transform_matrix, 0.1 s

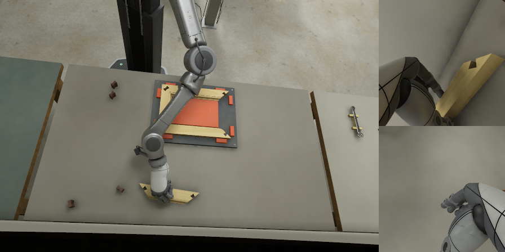R 608 -10 558, 44 88 17, 89 -45 2, 104, tips 9 -10 133, 25 112 135, 7 113 135, -11 113 131. L 648 654 20, -4 52 -85, -91 -37 -19, 23, tips 14 -22 134, 16 -76 136, 7 -47 80, -11 -44 71. Base. Camera 772 671 955, -40 -9 -91, -49 86 14
right matrix: -0.092 0.892 0.443 0.608 -0.146 -0.452 0.880 -0.010 0.985 0.016 0.171 0.558; gripper: 0.104; thumb: 0.009 -0.010 0.133; index: 0.025 0.112 0.135; middle: 0.007 0.113 0.135; ring: -0.011 0.113 0.131
left matrix: 0.411 -0.911 -0.036 0.648 -0.769 -0.367 0.523 0.654 -0.490 -0.187 -0.852 0.020; gripper: 0.023; thumb: 0.014 -0.022 0.134; index: 0.016 -0.076 0.136; middle: 0.007 -0.047 0.080; ring: -0.011 -0.044 0.071
base: 0.000 0.000 0.000

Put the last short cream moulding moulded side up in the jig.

right matrix: -0.091 0.892 0.444 0.608 -0.147 -0.453 0.880 -0.010 0.985 0.015 0.172 0.558
left matrix: 0.409 -0.912 -0.037 0.648 -0.769 -0.366 0.524 0.654 -0.491 -0.185 -0.851 0.020; gripper: 0.006; thumb: 0.015 -0.041 0.130; index: 0.019 -0.057 0.131; middle: 0.007 -0.047 0.076; ring: -0.011 -0.044 0.068
